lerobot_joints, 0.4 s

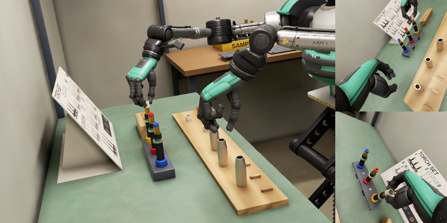R joints 93 32 -76 76 76 -64 10, 648 -88 153, 2 -1 -100, 84 54 1, 14, tips 15 31 124, 24 59 125, 6 60 125, -10 43 56, -22 42 51. L joints 116 74 -100 105 97 -60 1, 523 288 179, -1 1 -100, -86 50 1, 18, tips 15 -31 124, 24 -63 125, 7 -63 125, -10 -40 66, -22 -39 59. Torso joints 249. Base. Camera 774 1106 519, -15 -93 -32, -97 20 -12
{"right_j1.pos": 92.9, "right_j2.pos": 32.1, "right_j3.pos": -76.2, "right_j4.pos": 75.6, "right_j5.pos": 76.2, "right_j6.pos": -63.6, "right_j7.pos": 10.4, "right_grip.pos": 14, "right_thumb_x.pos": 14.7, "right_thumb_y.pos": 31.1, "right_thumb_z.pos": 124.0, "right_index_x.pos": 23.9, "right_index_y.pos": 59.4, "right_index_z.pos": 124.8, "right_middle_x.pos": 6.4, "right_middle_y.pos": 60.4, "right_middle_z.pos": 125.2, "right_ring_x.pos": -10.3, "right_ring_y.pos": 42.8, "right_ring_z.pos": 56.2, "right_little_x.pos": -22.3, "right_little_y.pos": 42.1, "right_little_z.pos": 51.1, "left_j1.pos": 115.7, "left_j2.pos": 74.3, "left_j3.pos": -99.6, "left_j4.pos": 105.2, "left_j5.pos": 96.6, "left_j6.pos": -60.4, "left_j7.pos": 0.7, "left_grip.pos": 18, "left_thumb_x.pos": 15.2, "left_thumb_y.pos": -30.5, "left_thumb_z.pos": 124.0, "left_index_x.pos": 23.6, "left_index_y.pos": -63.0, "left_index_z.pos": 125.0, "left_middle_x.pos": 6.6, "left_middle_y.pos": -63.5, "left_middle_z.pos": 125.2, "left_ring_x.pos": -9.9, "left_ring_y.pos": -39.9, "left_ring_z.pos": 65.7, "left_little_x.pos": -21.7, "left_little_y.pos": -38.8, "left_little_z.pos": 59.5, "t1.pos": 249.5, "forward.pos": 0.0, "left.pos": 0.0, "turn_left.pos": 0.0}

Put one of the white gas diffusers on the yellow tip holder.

{"right_j1.pos": 90.7, "right_j2.pos": 32.5, "right_j3.pos": -76.9, "right_j4.pos": 76.5, "right_j5.pos": 74.4, "right_j6.pos": -61.6, "right_j7.pos": 11.6, "right_grip.pos": 0, "right_thumb_x.pos": 15.2, "right_thumb_y.pos": 35.1, "right_thumb_z.pos": 123.0, "right_index_x.pos": 22.8, "right_index_y.pos": 57.5, "right_index_z.pos": 124.2, "right_middle_x.pos": 6.4, "right_middle_y.pos": 57.9, "right_middle_z.pos": 124.2, "right_ring_x.pos": -10.4, "right_ring_y.pos": 43.1, "right_ring_z.pos": 56.2, "right_little_x.pos": -22.0, "right_little_y.pos": 42.1, "right_little_z.pos": 51.1, "left_j1.pos": 115.8, "left_j2.pos": 74.3, "left_j3.pos": -99.6, "left_j4.pos": 105.2, "left_j5.pos": 96.5, "left_j6.pos": -60.4, "left_j7.pos": 0.7, "left_grip.pos": 19, "left_thumb_x.pos": 15.3, "left_thumb_y.pos": -30.2, "left_thumb_z.pos": 124.0, "left_index_x.pos": 23.7, "left_index_y.pos": -62.8, "left_index_z.pos": 125.1, "left_middle_x.pos": 6.6, "left_middle_y.pos": -63.6, "left_middle_z.pos": 125.3, "left_ring_x.pos": -9.9, "left_ring_y.pos": -39.9, "left_ring_z.pos": 66.2, "left_little_x.pos": -21.3, "left_little_y.pos": -39.2, "left_little_z.pos": 59.4, "t1.pos": 249.4, "forward.pos": 0.0, "left.pos": 0.0, "turn_left.pos": 0.0}
